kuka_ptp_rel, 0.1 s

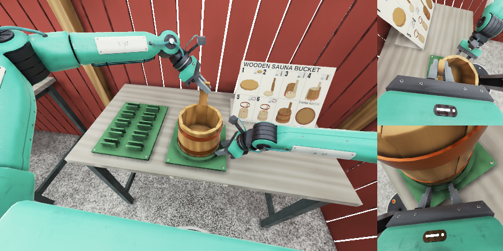R joints 83 46 -105 122 -117 43 21, 503 -75 849, 25 51 -83, 90 -44 -1, 44. L joints 105 33 -104 92 -48 50 -47, 629 14 1058, 0 -69 -72, -100 0 -1, 13. Torso joints 598. Base. Camera 131 12 1388, 66 10 -74, 15 -99 0

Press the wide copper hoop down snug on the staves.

R: PTP_REL {A1 -0.02, A2 -0.12, A3 0.02, A4 -0.08, A5 -0.02, A6 0.02, A7 0.06}
L: GRIP(0.2)
